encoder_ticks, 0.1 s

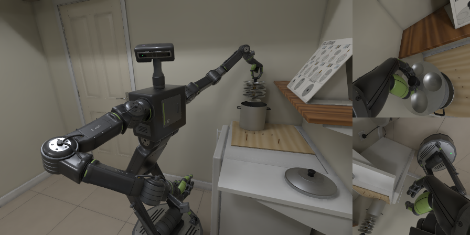R joints 51 85 -77 114 -40 55 -87, 331 -206 975, 4 100 6, -12 6 -99, 17, tips 15 31 124, 23 63 125, 6 63 125, -10 40 66, -21 39 60. L joints 143 77 -93 45 62 -95 -3, 340 750 1266, -1 -1 -100, -78 -63 2, 24, tips 14 -27 124, 23 -65 125, 5 -67 125, -10 -43 56, -22 -42 51. Torso joints 451. Base. Camera 636 -701 1450, -55 76 -34, 82 57 -4
2633,3016,1169,3347,1590,2671,1063,17,15,31,124,23,63,125,6,63,125,-10,40,66,-21,39,60,3672,2921,988,2561,2749,971,2008,24,14,-27,124,23,-65,125,5,-67,125,-10,-43,56,-22,-42,51,451,0,0,2048

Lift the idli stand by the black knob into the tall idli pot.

2632,3016,1169,3346,1591,2672,1061,17,15,31,124,23,63,125,6,63,125,-10,40,66,-21,39,60,3656,2923,987,2569,2752,982,2015,9,17,-56,113,22,-51,120,5,-52,118,-10,-43,56,-21,-42,51,451,0,0,2048
